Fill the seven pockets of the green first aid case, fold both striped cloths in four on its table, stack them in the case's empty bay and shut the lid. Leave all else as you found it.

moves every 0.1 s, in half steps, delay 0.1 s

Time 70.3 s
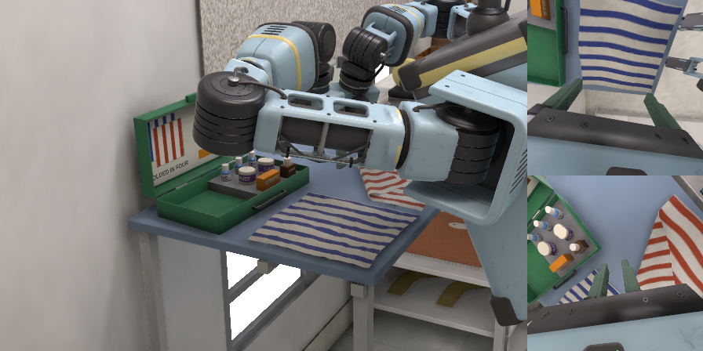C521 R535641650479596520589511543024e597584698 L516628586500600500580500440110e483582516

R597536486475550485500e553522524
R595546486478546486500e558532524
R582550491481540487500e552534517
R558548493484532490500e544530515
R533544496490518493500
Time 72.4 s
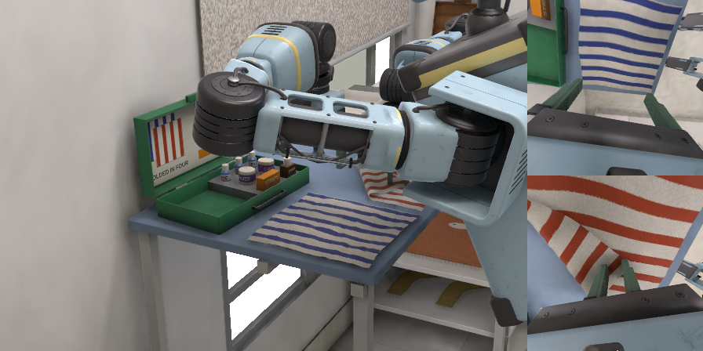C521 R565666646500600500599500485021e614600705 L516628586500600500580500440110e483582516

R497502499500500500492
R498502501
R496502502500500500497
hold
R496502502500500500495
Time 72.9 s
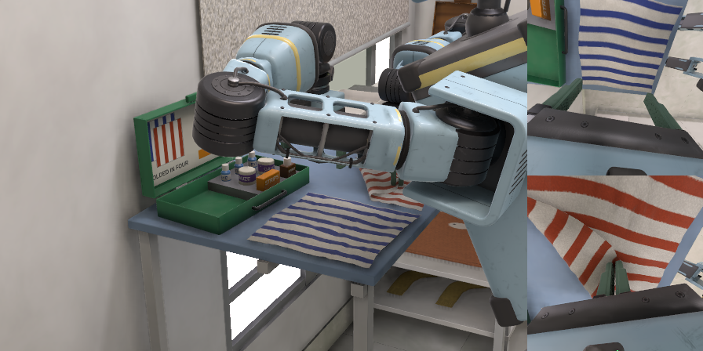C521 R564666646500600500599500485004e613600705 L516628586500600500580500440110e483582516

hold
hold
R498502501
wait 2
R493488499
R487474500
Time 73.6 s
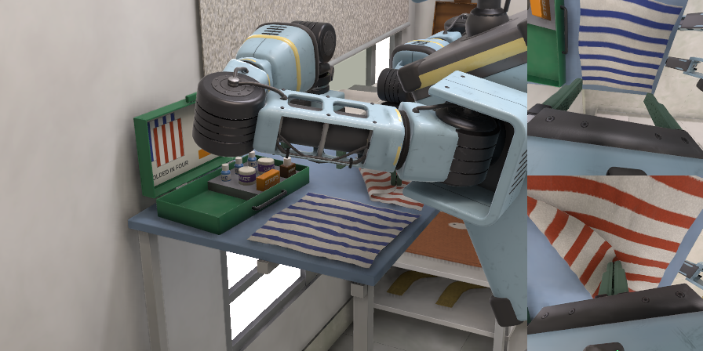C521 R564665646500600500599500485001e613600705 L516628586500600500580500440110e483582516

R478466499
R473464499
R475468498
R479478499
R487488501
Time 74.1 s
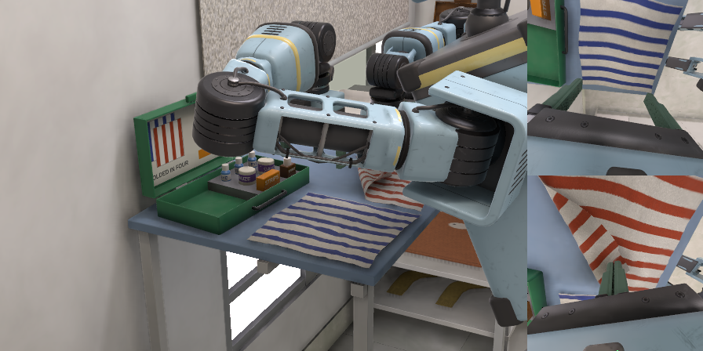C521 R558657646500600500599500485001e609596704 L516628586500600500580500440110e483582516

hold
R500500500
hold
hold
R484494499500494500500
R467488500500488500500
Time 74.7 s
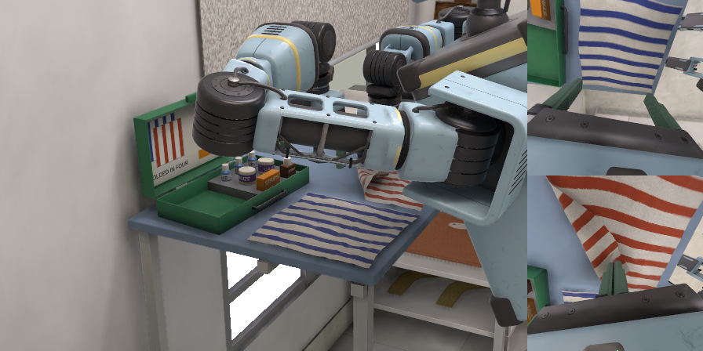C521 R556656646500600500599500486001e608595704 L516628586500600500580500440110e483582516

R452486501502482499500
R441490501502478499500e457488483
R436500501500478500500e456492481
R440510499500480500500
R447520500500482500500
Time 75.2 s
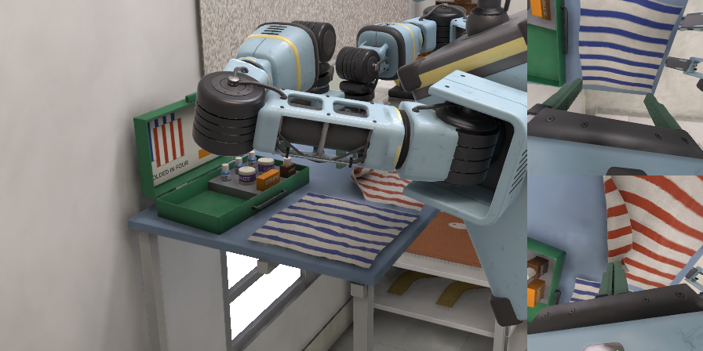C521 R541654646500600500600500504001e598593700 L516628586500600500580500440110e483582516

R452522501500484500500
R458528500500486500500
R462528500501490502500
R471526500501492502500
R478522501500494500500
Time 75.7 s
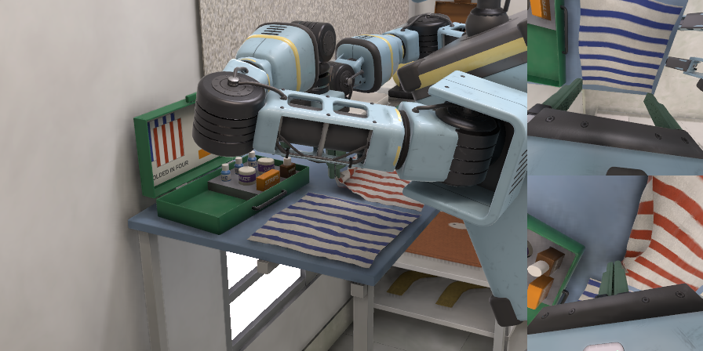C521 R529660646500600501599500517001e589597695 L516628586500600500580500440110e483582516

R487514501500496500500
hold
hold
hold
R500500500500500500535
hold
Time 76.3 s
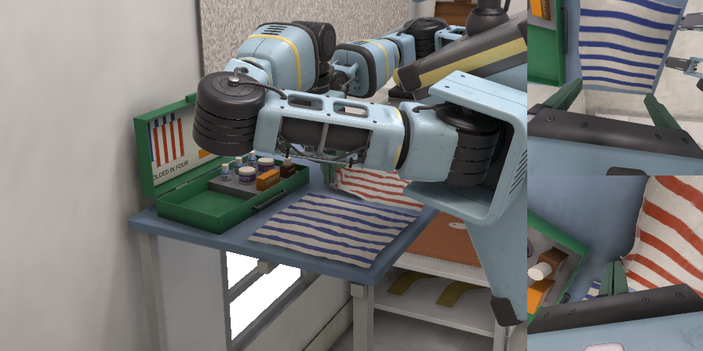C521 R527663646500600501598500519001e587599694 L516628586500600500580500440110e483582516

hold
hold
hold
hold
R500496500
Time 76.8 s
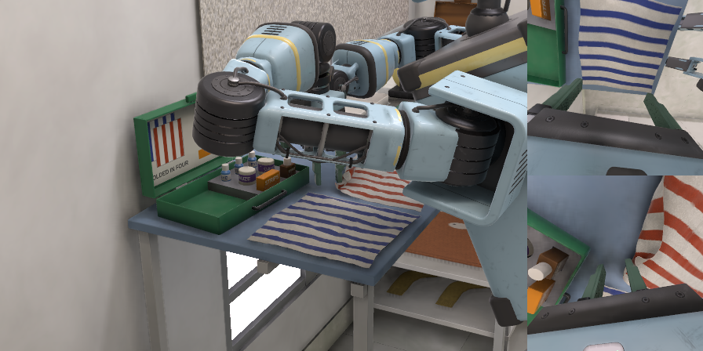C521 R527663646500600501598500519036e587599694 L516628586500600500580500440110e483582516

R500482500498500501500
R504466503498502501500
R515462508500508500500
R526464514500514500500
R541470521498522501500
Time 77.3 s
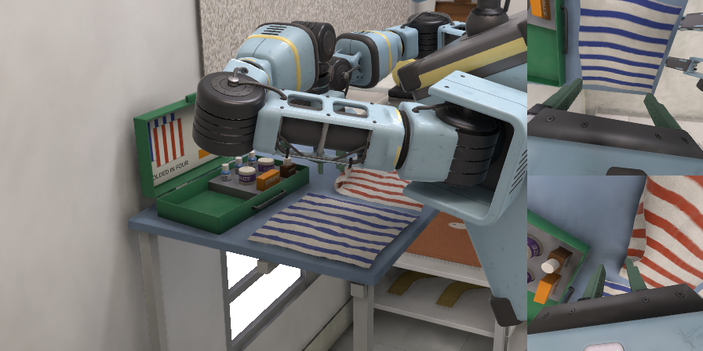C521 R529656647500600500599500515036e589596695 L516628586500600500580500440110e483582516

R548474528500526500500
R540482523500522500500
R526490514500514500500
R514496507500508500500
hold
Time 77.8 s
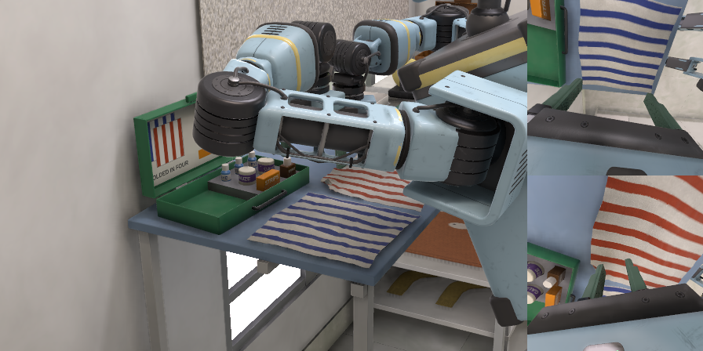C521 R539651652499600500600501497036e599593701 L516628586500600500580500440110e483582516

hold
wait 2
R492504497499490498488e491494495
R484508494499480498500
R474512488500468500500
R468516484502456499500
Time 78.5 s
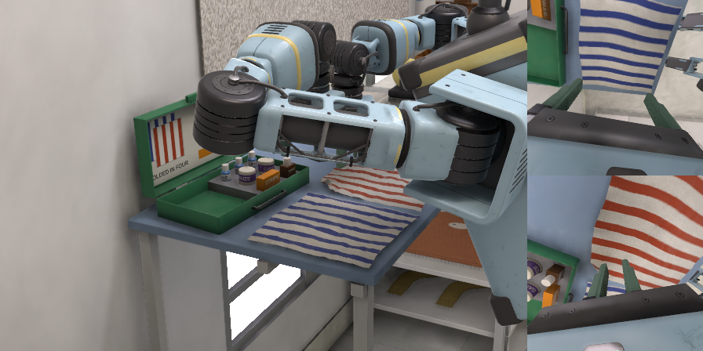C521 R538651652500600499600500504024e598593700 L516628586500600500580500440110e483582516

R465518481502448499500
R465520481500446500500
R472518487500454500500
R482518491500464500500
R489524494500480500500
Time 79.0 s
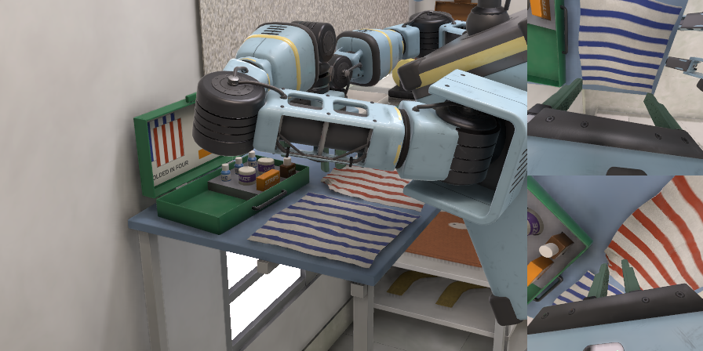C521 R529656647501600500588499547024e589596695 L516628586500600500580500440110e483582516

R491530495
R494530496
R497526499500500500488
R500516500
R500508500500500500485
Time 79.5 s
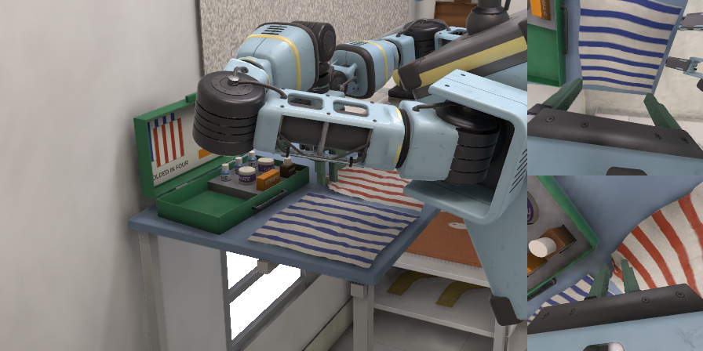C521 R527664646501600500583499555015e587600693 L516628586500600500580500440110e483582516

hold
R497500499
hold
R496500500
R488496497
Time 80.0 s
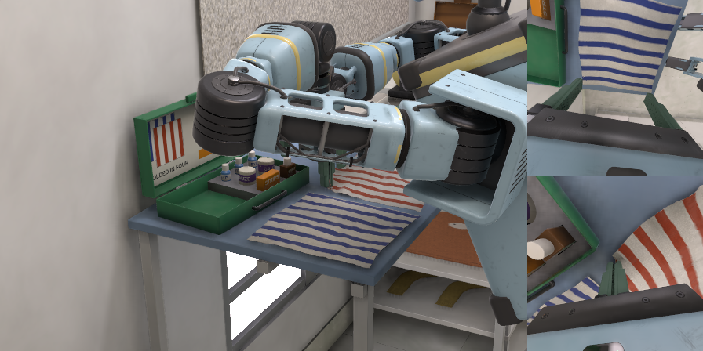C521 R526665646501600500583499555002e586600693 L516628586500600500580500440110e483582516

R480492494
R477494493
R477500493
R478504495
R482504495
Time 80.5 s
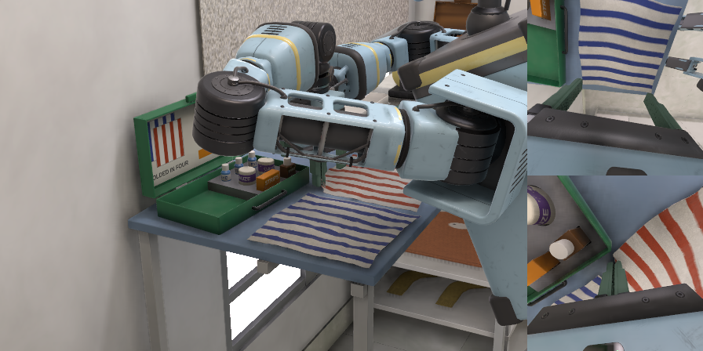C521 R521664644501600500583499555002e582600690 L516628586500600500580500440110e483582516

R489504496
hold
R500500500
hold
R500500500500500500522
R500500500
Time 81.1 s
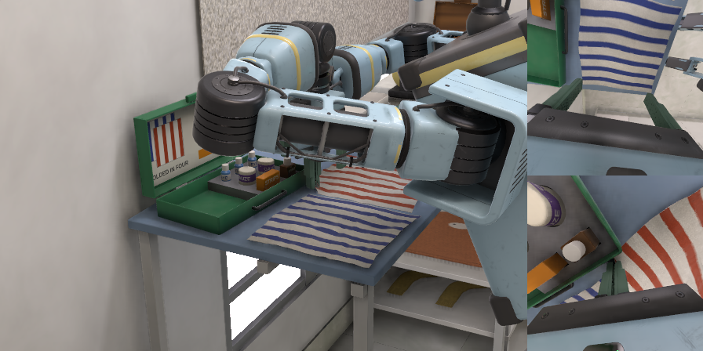C521 R519664644501600500583499555002e580601689 L516628586500600500580500440110e483582516

hold
hold
R500496500
R501482502498502501500e504484505
R505466502499504503500
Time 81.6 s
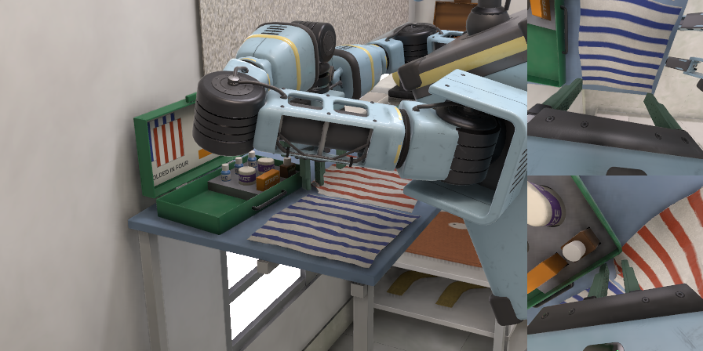C521 R519664644501600500583499555024e580601689 L516628586500600500580500440110e483582516

R518464509501510502500
R533468518500520500512
R544474524500528500500
R548478526500528500500
R539486522500522500500
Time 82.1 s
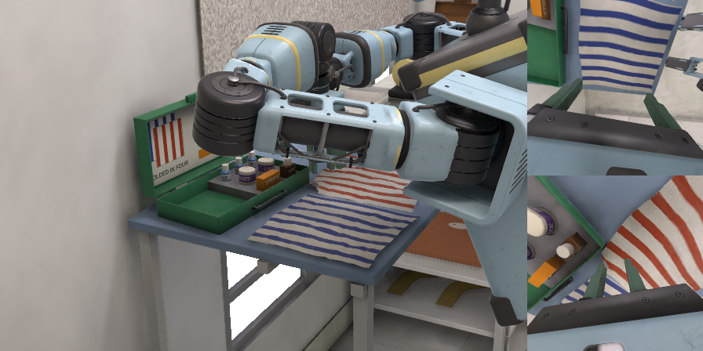C521 R525655647499600500590500543036e587595694 L516628586500600500580500440110e483582516

R526490512500516500500
R511494506
hold
R500502500
hold
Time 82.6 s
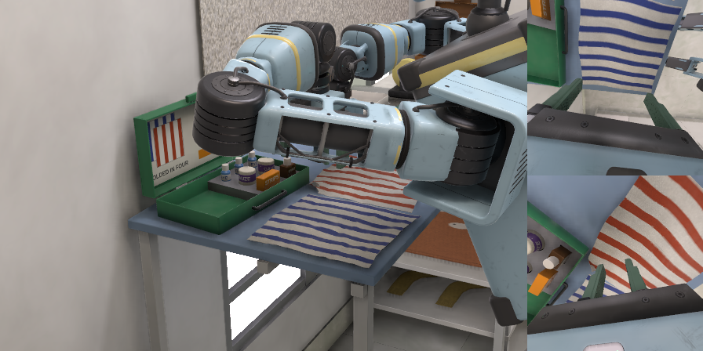C521 R531653651499600500595501531036e593594698 L516628586500600500580500440110e483582516

hold
hold
R510498507500508500500 L509504514500500500460
R522498514500516500500 L519510531500498500460
R538498524500524500500 L533516555500496500460e505496566
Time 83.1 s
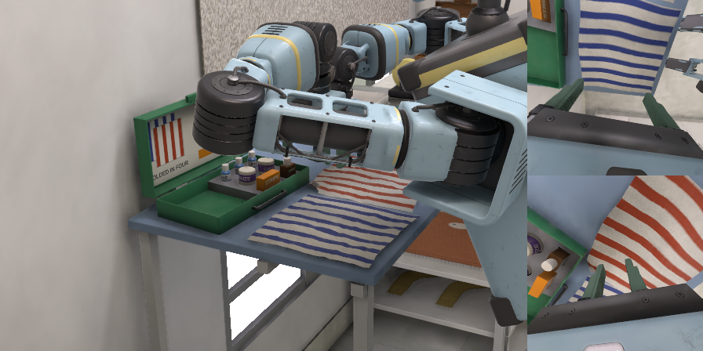C521 R533653652500600500596500527036e594594698 L517629588500600500580500440099e483582518

R551496534500532500500 L541522574500496500460e509496586
R563494541500542500500e570494527 L548524584500496500460e520498599
R571494544500548500500e583490525 L552524588500494500473
R572494546500548500500 L554526592500494500500
R575498547499548498500 L553530590500494500500
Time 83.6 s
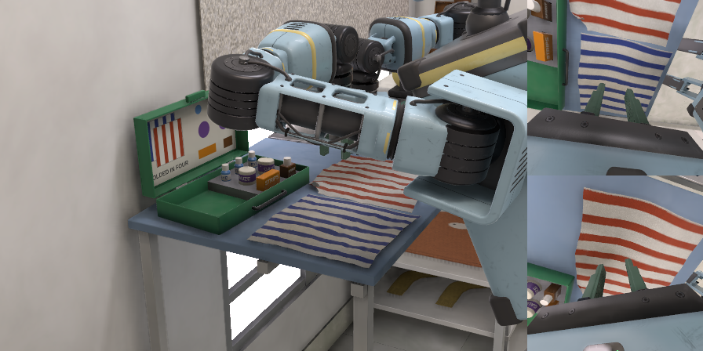C521 R549652662499600500600501490036e611593705 L529635609500600499583500444036e486582542

R570496545499550498500 L547534582502494499500
R563500539500548500500 L539540570502496499500
R550510532500538500500 L527554547
R538520524499528498500 L515566526
R526534517501514497500 L505572511e507530514
